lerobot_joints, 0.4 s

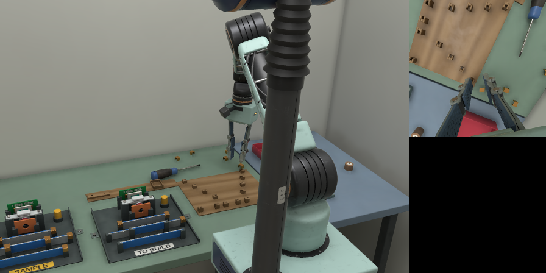R joints -3 46 -26 85 26 55 19, 577 -132 73, -1 4 -100, 78 63 2, 28. Torso joints 383. Base. Camera -694 529 803, 83 -36 -43, -38 -92 3
{"j1.pos": -2.8, "j2.pos": 46.4, "j3.pos": -26.4, "j4.pos": 85.2, "j5.pos": 25.6, "j6.pos": 55.4, "j7.pos": 19.1, "grip.pos": 20, "t1.pos": 382.9, "forward.pos": 0.0, "left.pos": 0.0, "turn_left.pos": 0.0}

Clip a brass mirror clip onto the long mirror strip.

{"j1.pos": -2.0, "j2.pos": 53.0, "j3.pos": -30.3, "j4.pos": 76.5, "j5.pos": 28.5, "j6.pos": 58.0, "j7.pos": 35.2, "grip.pos": 20, "t1.pos": 382.9, "forward.pos": 0.1, "left.pos": 0.0, "turn_left.pos": 0.0}
